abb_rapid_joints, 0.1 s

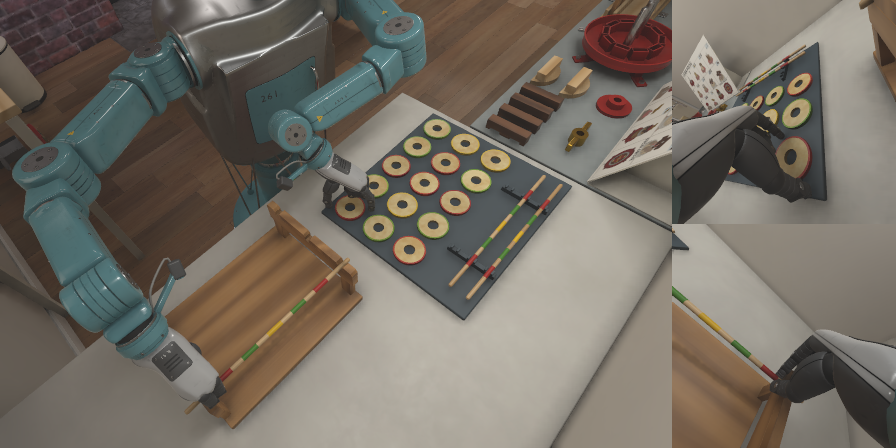R joints 111 60 -88 65 91 -61 -3, 666 -469 104, 0 0 -100, 99 12 0, 0, tips 16 37 124, 16 56 125, 6 44 67. L joints 109 -12 -99 84 70 -108 136, 494 -65 24, 0 0 -100, -73 -68 0, 52, tips 15 -1 125, 15 -93 126, 6 -43 75. Torso joints 168. Base. Camera 921 -379 742, -47 30 -83, 62 78 -7
T_ROB_R: MoveAbsJ [111.1,60.4,-88.0,64.7,91.3,-60.5,-3.1], vmax, fine, tool0;
T_ROB_R: g_MoveTo 0.0;
T_ROB_R: Set_thumb [15.6,36.9,124.2];
T_ROB_R: Set_index [16.3,55.6,125.2];
T_ROB_R: Set_middle [6.1,44.0,66.9];
T_ROB_L: MoveAbsJ [109.4,-11.7,-98.9,84.2,70.0,-108.5,136.2], vmax, fine, tool0;
T_ROB_L: g_MoveTo 52.3;
T_ROB_L: Set_thumb [15.1,-0.8,124.6];
T_ROB_L: Set_index [15.0,-92.6,125.6];
T_ROB_L: Set_middle [6.4,-43.5,74.5];
Set_torso [168.0];
Set_base [0.0,0.0,0.0];

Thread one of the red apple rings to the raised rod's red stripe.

T_ROB_R: Set_thumb [16.2,42.1,122.6];
T_ROB_R: Set_index [17.0,50.8,123.7];
T_ROB_R: Set_middle [6.0,43.9,66.6];
T_ROB_L: MoveAbsJ [109.4,-11.7,-98.8,84.3,69.9,-108.5,136.2], vmax, fine, tool0;
T_ROB_L: g_MoveTo 47.2;
T_ROB_L: Set_thumb [15.1,-5.8,124.6];
T_ROB_L: Set_index [15.0,-87.6,125.6];
T_ROB_L: Set_middle [6.9,-43.4,74.2];
Set_base [0.0,0.1,0.0];
